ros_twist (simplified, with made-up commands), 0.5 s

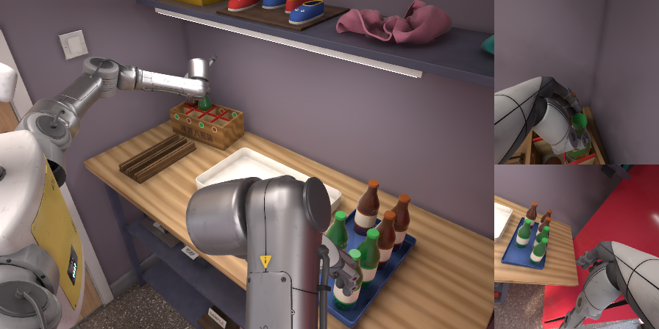R 482 -276 1215, 0 0 -100, 100 0 0, 104, tips 9 -10 133, 25 112 135, 7 113 135, -11 113 131. L 599 843 1041, 46 35 -81, 58 -81 -2, 40, tips 14 -23 134, 25 -79 136, 6 -79 135, -11 -44 71. Base. Camera 302 -557 1694, 26 76 -60, 94 -34 -2

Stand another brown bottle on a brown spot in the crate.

right_twist: {linear: {x: 0.000, y: 0.000, z: 0.000}, angular: {x: 0.00, y: 0.00, z: 0.00}}
right_gripper: {position: 0.104}
right_thumb: {thumb_x: 0.000, thumb_y: 0.000, thumb_z: 0.000}
right_index: {index_x: 0.000, index_y: 0.000, index_z: 0.000}
right_middle: {middle_x: 0.000, middle_y: 0.000, middle_z: 0.000}
right_ring: {ring_x: 0.000, ring_y: 0.000, ring_z: 0.000}
left_twist: {linear: {x: 0.067, y: -0.182, z: 0.057}, angular: {x: 0.01, y: -0.01, z: -0.25}}
left_gripper: {position: 0.040}
left_thumb: {thumb_x: 0.000, thumb_y: 0.000, thumb_z: 0.000}
left_index: {index_x: 0.000, index_y: 0.000, index_z: 0.000}
left_middle: {middle_x: 0.000, middle_y: 0.000, middle_z: 0.000}
left_ring: {ring_x: 0.000, ring_y: 0.000, ring_z: 0.000}
cmd_vel: {linear: {x: 0.000, y: 0.000}, angular: {z: 0.000}}
